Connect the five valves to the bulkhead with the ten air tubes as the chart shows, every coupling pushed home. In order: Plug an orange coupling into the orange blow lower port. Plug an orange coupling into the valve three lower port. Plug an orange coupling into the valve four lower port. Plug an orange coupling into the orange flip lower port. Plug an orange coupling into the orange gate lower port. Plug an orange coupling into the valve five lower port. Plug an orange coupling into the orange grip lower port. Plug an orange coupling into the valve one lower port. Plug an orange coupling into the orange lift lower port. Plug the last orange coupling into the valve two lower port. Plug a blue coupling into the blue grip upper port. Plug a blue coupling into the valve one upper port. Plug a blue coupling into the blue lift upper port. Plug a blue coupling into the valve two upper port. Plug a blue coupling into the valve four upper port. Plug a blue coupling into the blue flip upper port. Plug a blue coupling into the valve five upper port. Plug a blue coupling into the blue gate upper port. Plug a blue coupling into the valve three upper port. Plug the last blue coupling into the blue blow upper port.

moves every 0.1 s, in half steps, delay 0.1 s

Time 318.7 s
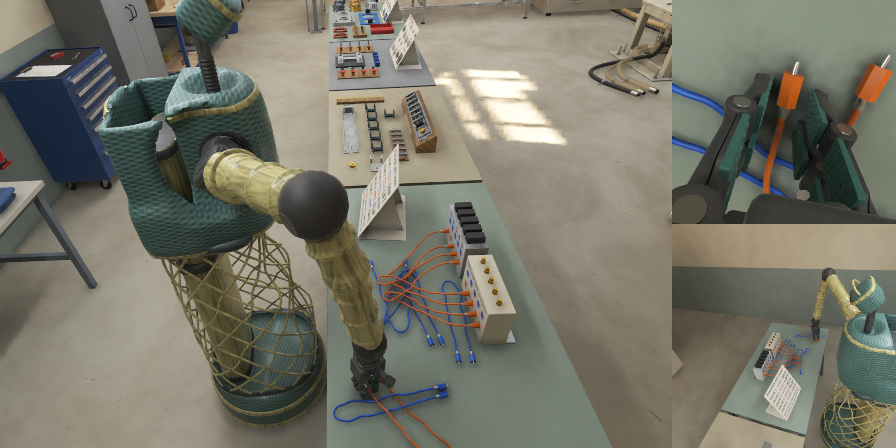C541 R507776401497600506586500550029e482603384

hold
hold
R502504502500500500490
R502504502500500500490
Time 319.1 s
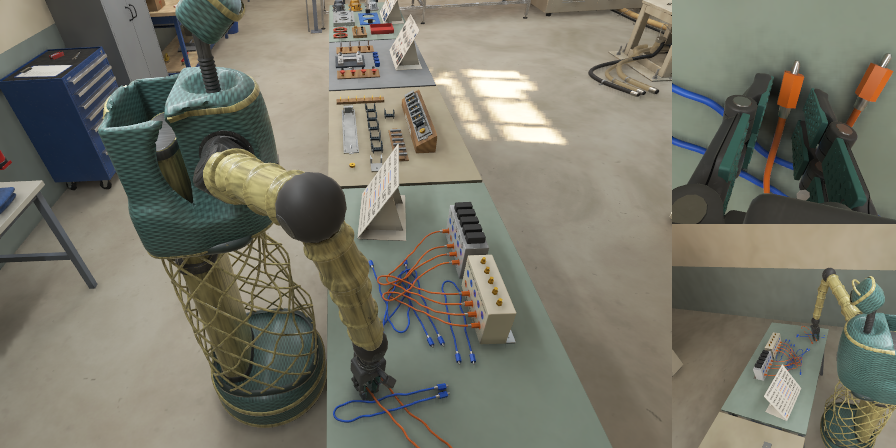C541 R507776401497600506586500550029e483603384

R500504502500500500477
hold
R498502500
hold
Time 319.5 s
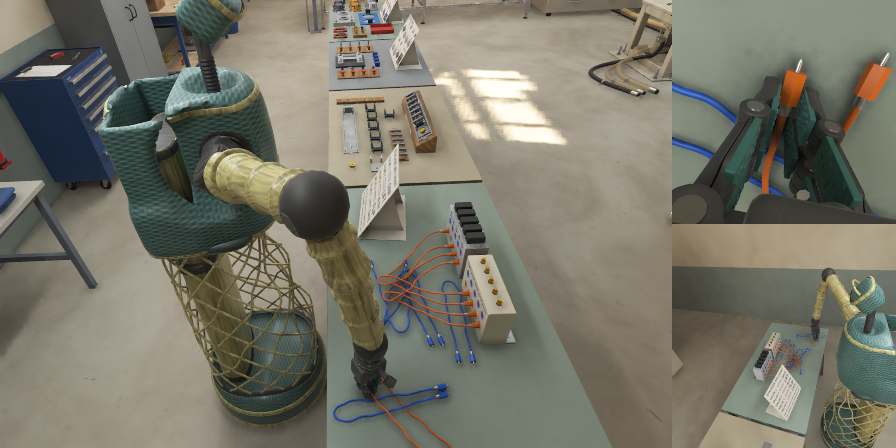C541 R507776401497600506586500550015e483603385

hold
hold
R500494500
R500482500500502500500
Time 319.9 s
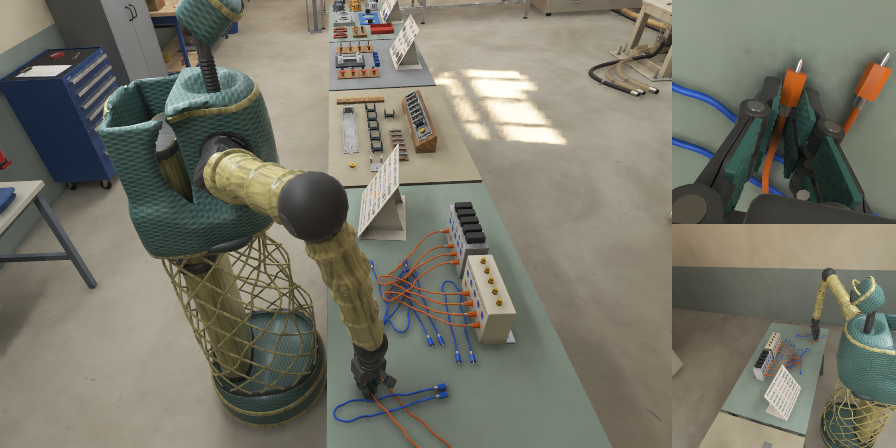C541 R507776401497600506586500551015e482603384

R504458498500508500500
R510434495500512500500
R518408491500520500500e448428507
R523388487500528502500e466406538
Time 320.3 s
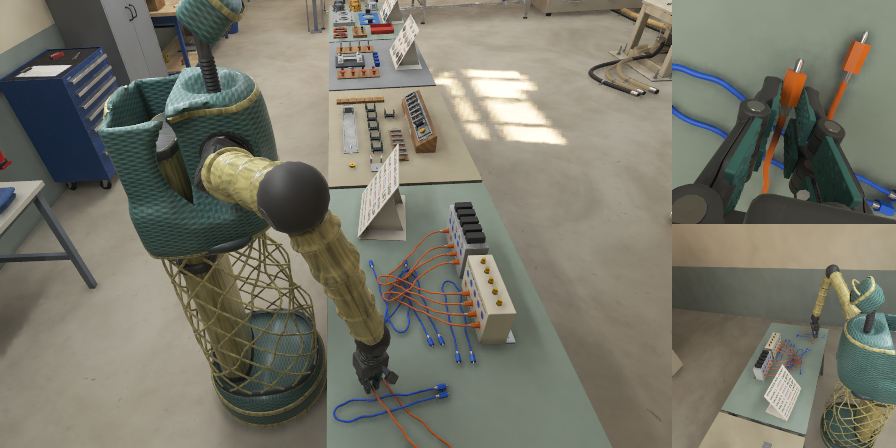C541 R509763399498600507591499542015e473592384

R531376484500532502500e469396553
R533372482500534502500e452402546
R531370480500536502500
R529370477500536500500
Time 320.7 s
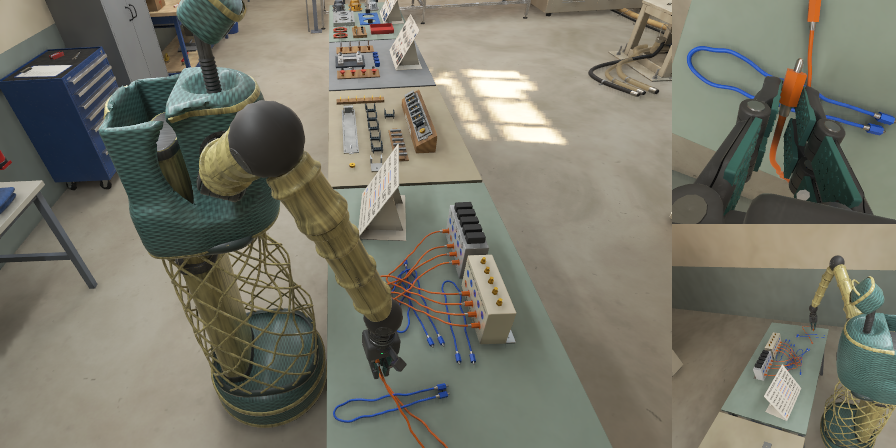C541 R516735395499600507598499518015e463571394

R531370478500536500500e453418554
R533370478500536502500e482412583
R537368482500536502500e497414600
R533368484500536502500e505422608
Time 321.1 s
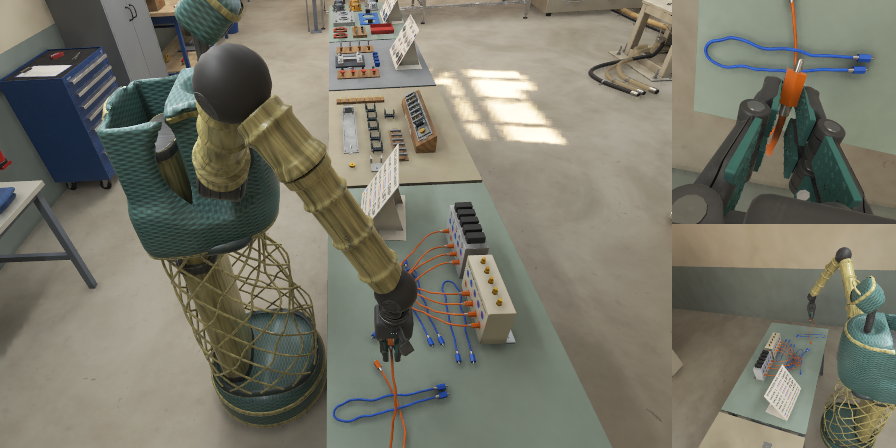C541 R522708389501600507600499490015e456553409

R531366484500536500500e512430613
R531366480500536500500e522440619
R533370478500536502500e530450622
R533376476500536502500e532462616
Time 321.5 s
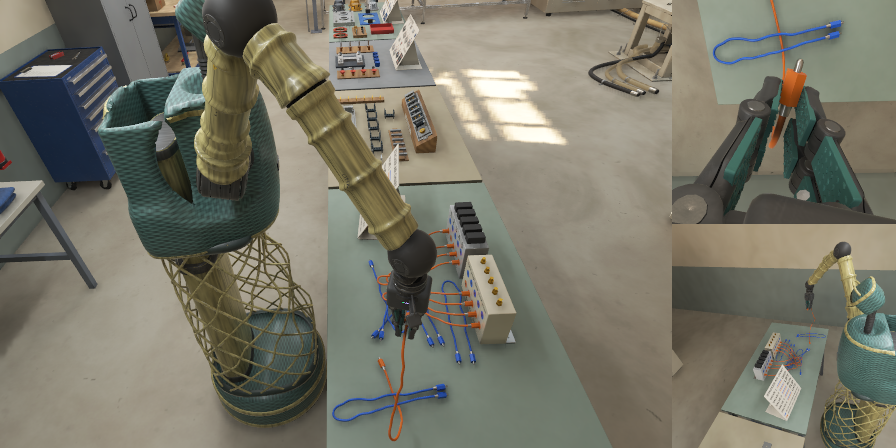C541 R529679386503600507593499464015e459539435

R533374474500536502500e529472604
R531370478498536500500e533482598
R529370481498534500500e536488590
R531370482500534502500e527494569
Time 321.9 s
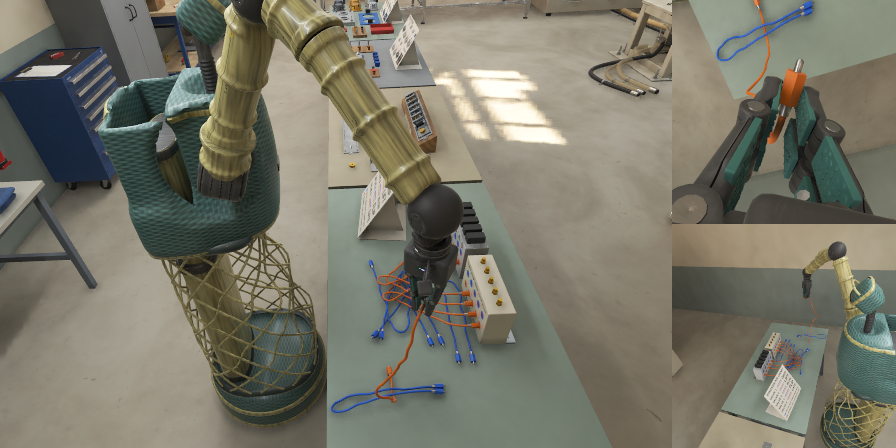C541 R536651381505600505580499441015e465534456

R533372478500536502500e520498547
R531380474500536500500e514500535
R525390475500532500500e515502523
R521406485500526502500e515504515
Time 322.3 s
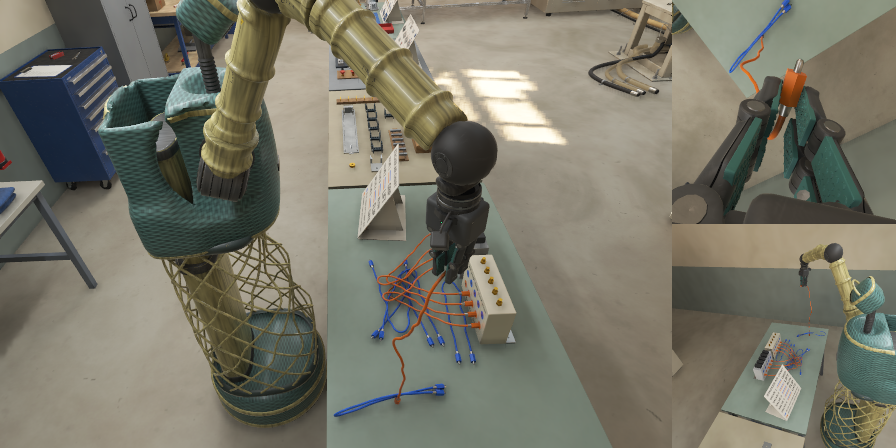C541 R542625376507600504563499422015e469534465

R514432491500520502500e512504509
R508458492500512502500
R504482494500506500500
hold
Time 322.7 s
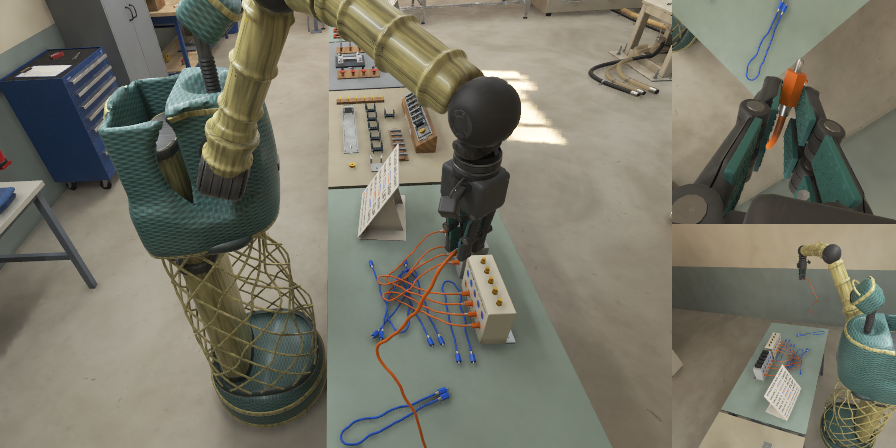C541 R545614374506600504554500416015e470534466

hold
hold
hold
hold
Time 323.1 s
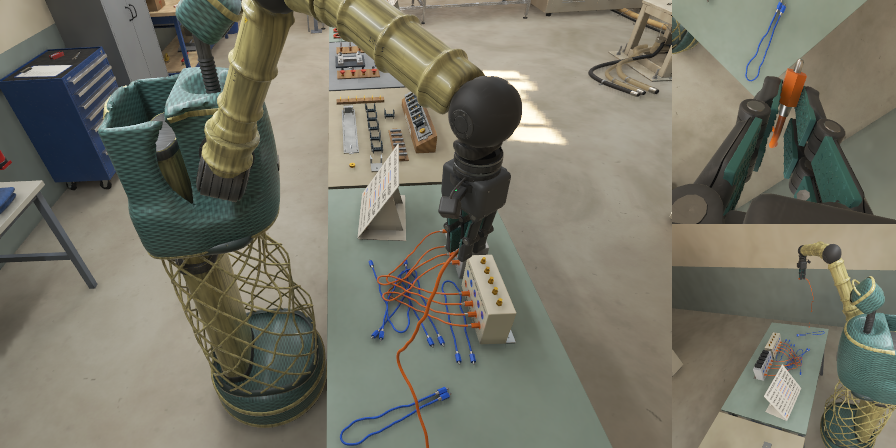C541 R545614374506600504554500416015e470534466

hold
hold
R498498502
hold
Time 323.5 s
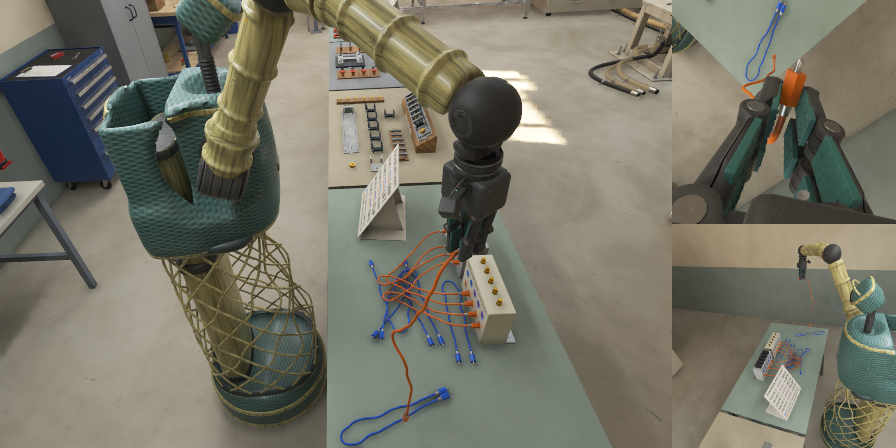C541 R545614374506600504554500416015e470534466

hold
hold
hold
hold
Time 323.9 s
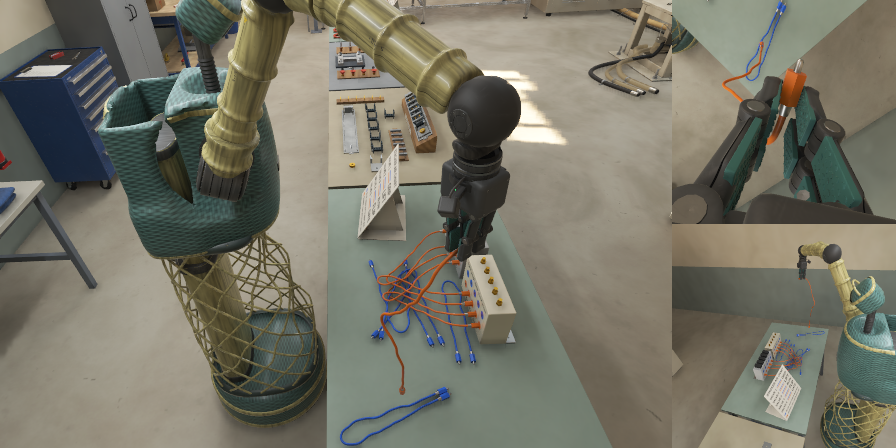C541 R545614374506600504554500416015e470534466

hold
hold
hold
hold
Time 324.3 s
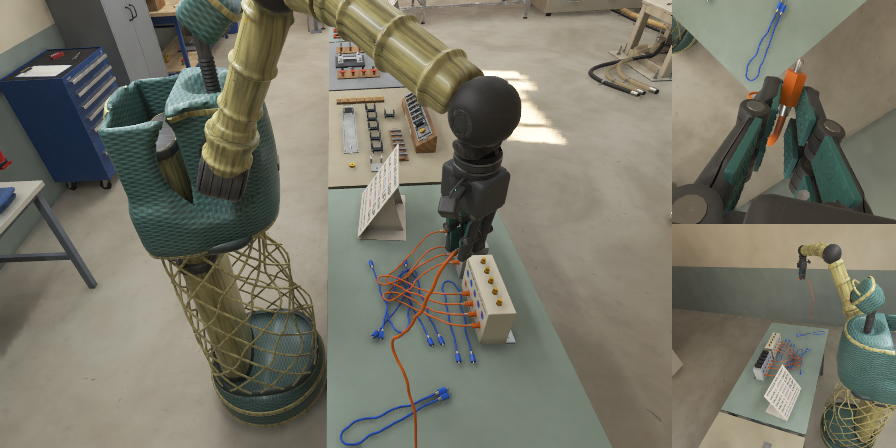C541 R545614374506600504554500416015e470534466

hold
hold
hold
hold
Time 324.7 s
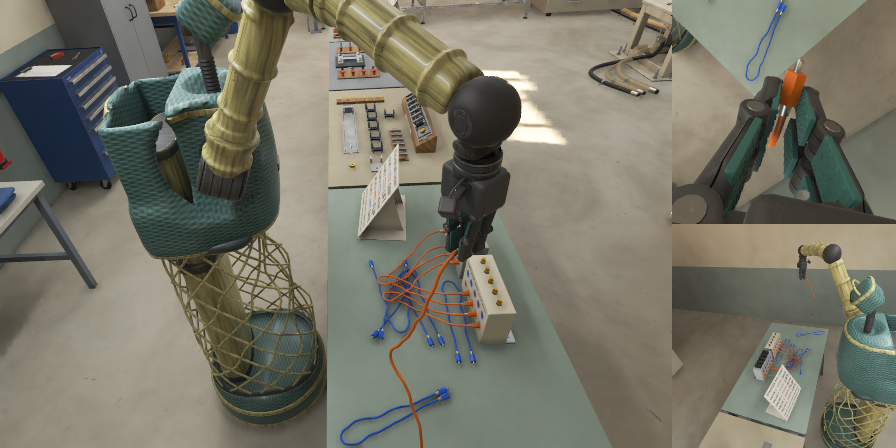C541 R545614374506600504554500416015e470534466

hold
hold
hold
hold
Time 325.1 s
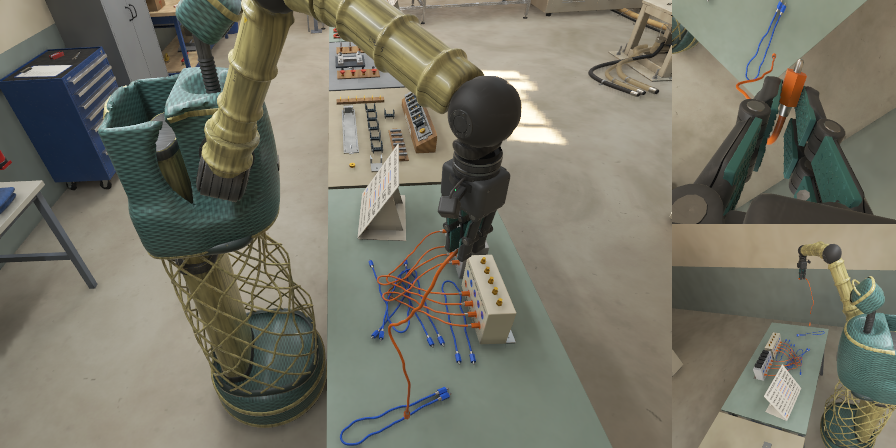C541 R545614374506600504554500416015e470534466

hold
hold
hold
hold
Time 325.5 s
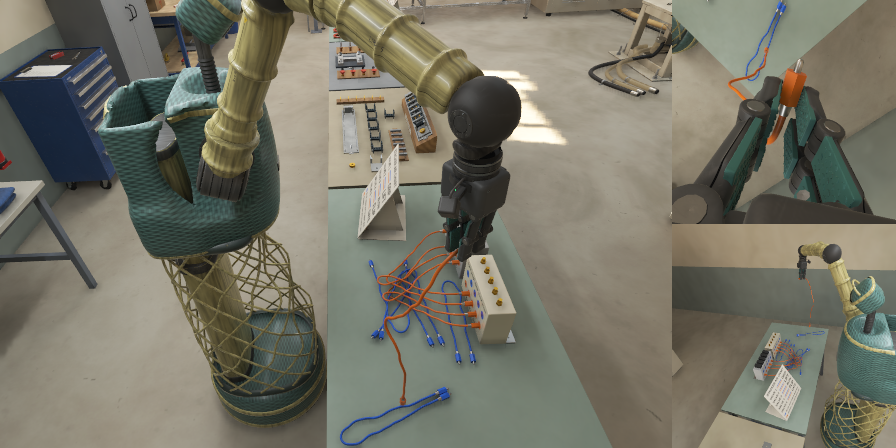C541 R545614374506600504554500416015e470534466

hold
hold
hold
hold
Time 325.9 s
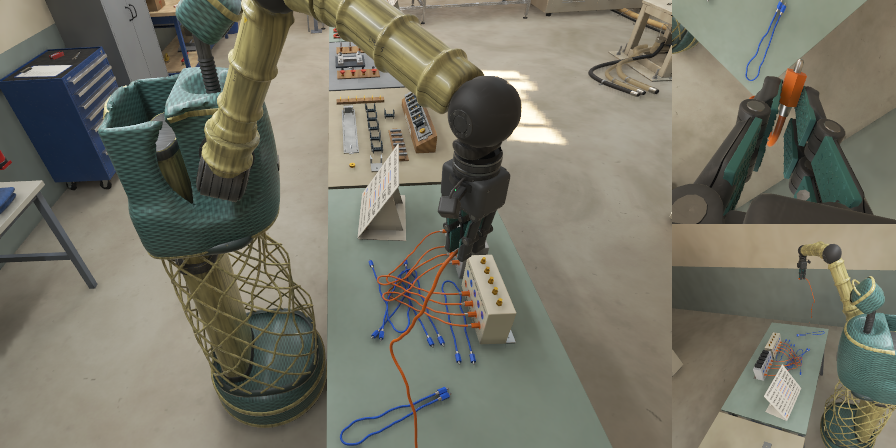C541 R545614374506600504554500416015e470534466

hold
hold
hold
hold
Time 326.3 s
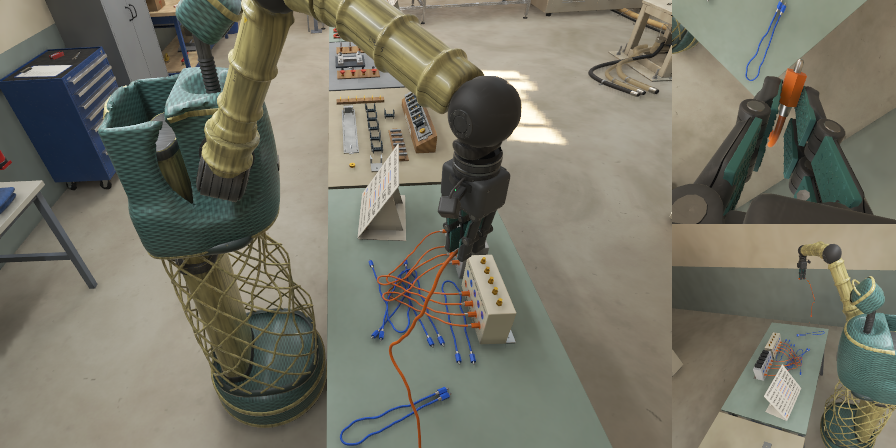C541 R545614374506600504554500416015e470534466

hold
hold
hold
hold
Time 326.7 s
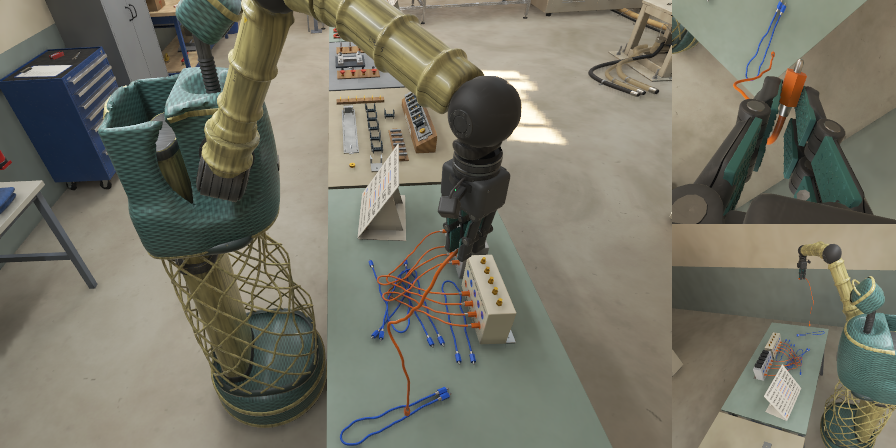C541 R545614374506600504554500416015e470534466

hold
hold
hold
hold
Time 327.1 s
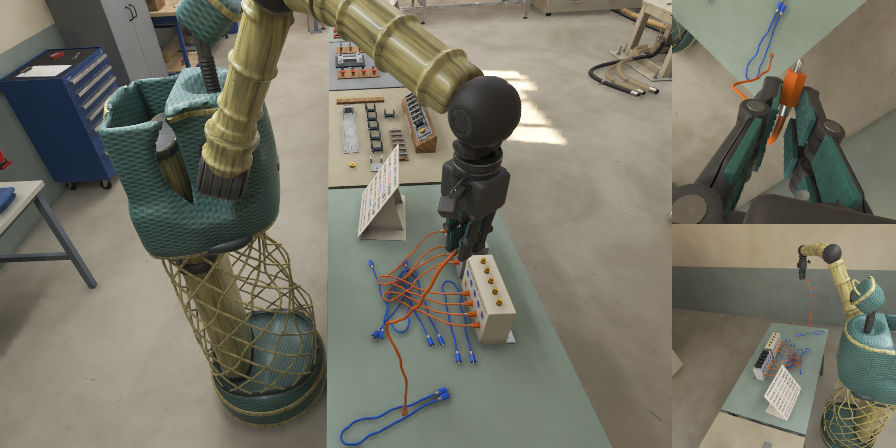C541 R545614374506600504554500416015e470534466

hold
hold
hold
hold
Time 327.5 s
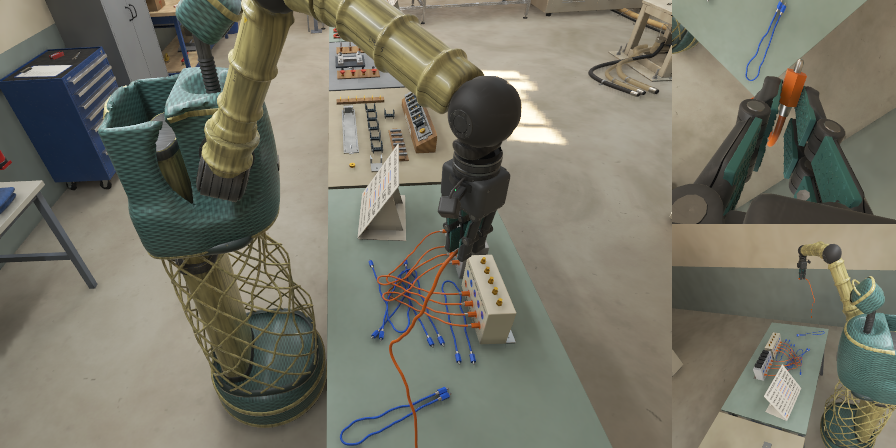C541 R545614374506600504554500416015e470534466

hold
hold
hold
hold
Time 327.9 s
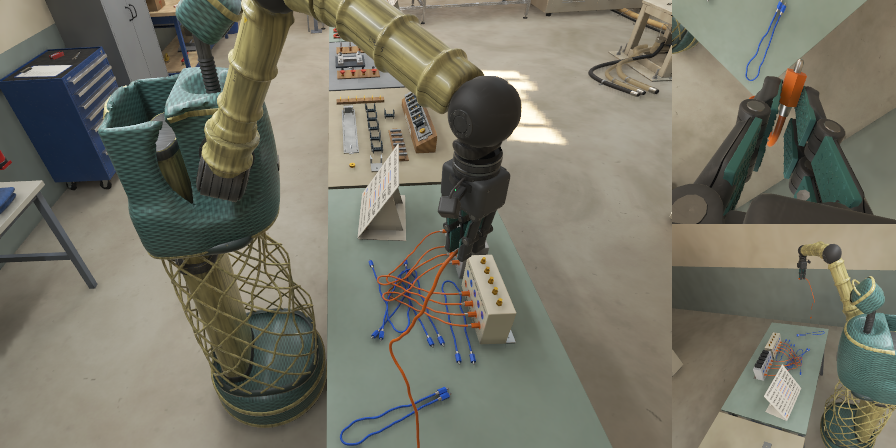C541 R545614374506600504554500416015e470534466

hold
hold
hold
hold
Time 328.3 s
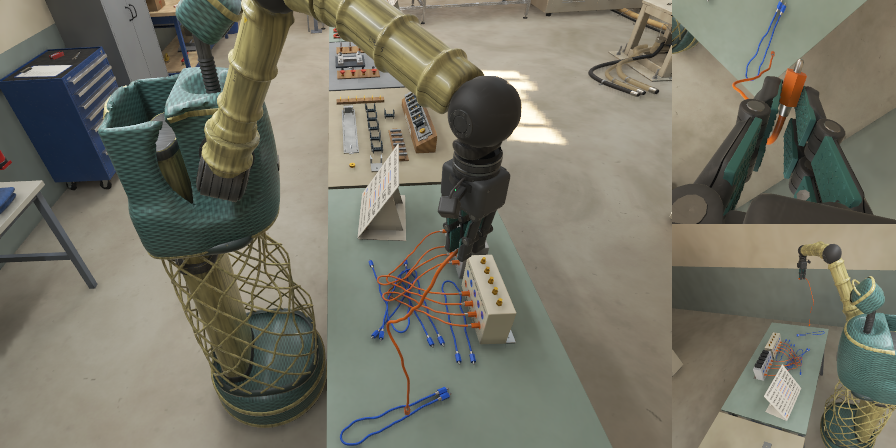C541 R545614374506600504554500416015e470534466

hold
hold
hold
hold
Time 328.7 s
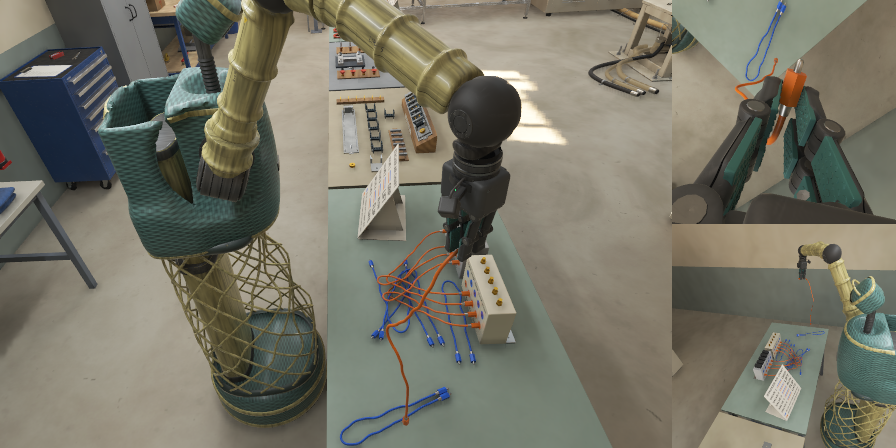C541 R545614374506600504554500416015e470534466

hold
hold
hold
hold
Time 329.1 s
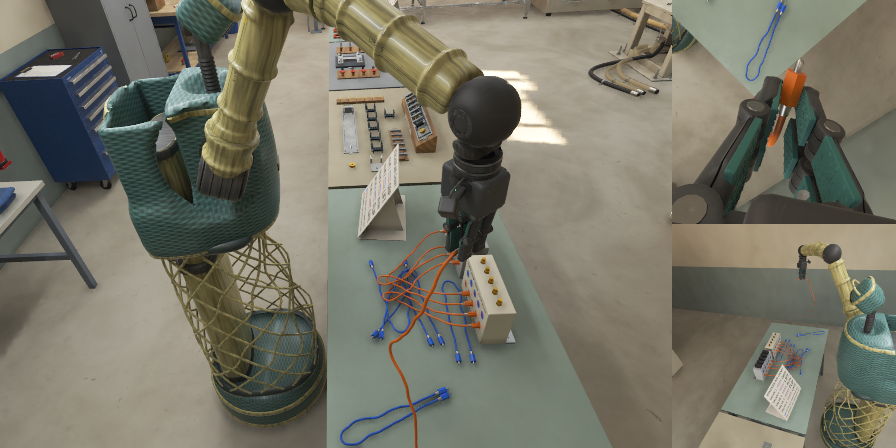C541 R545614374506600504554500416015e470534466

hold
hold
hold
hold
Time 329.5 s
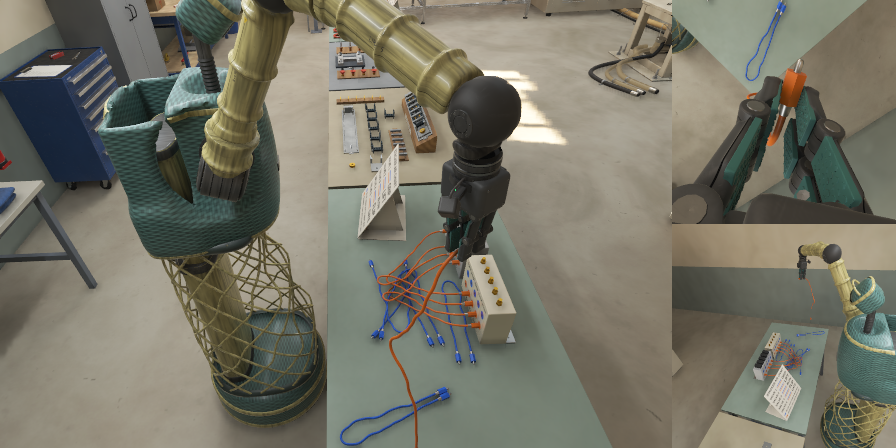C541 R545614374506600504554500416015e470534466

hold
hold
hold
hold
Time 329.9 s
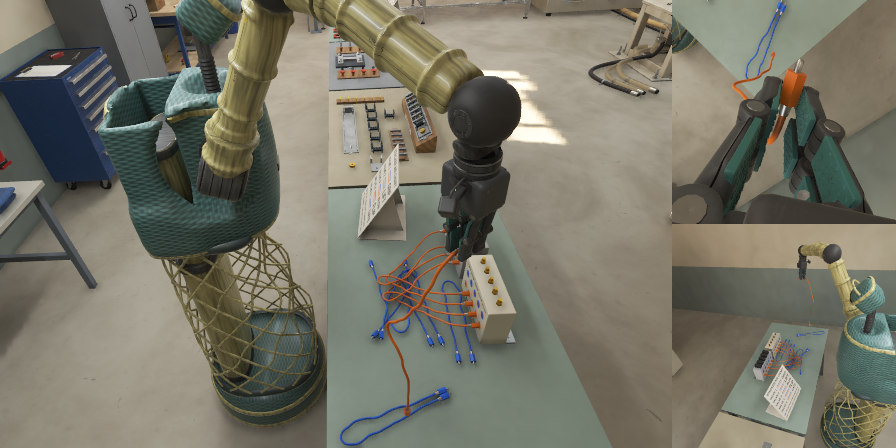C541 R545614374506600504554500416015e470534466

hold
hold
hold
hold
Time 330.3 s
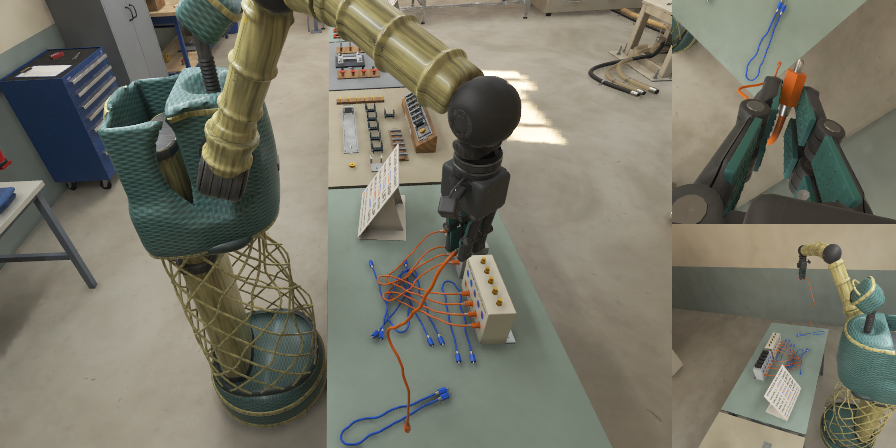C541 R545614374506600504554500416015e470534466

hold
hold
hold
hold
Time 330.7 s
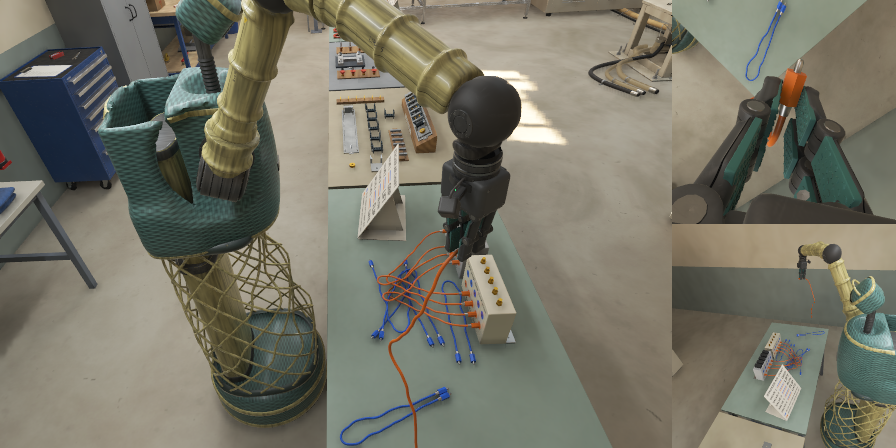C541 R545614374506600504554500416015e470534466

hold
hold
hold
hold
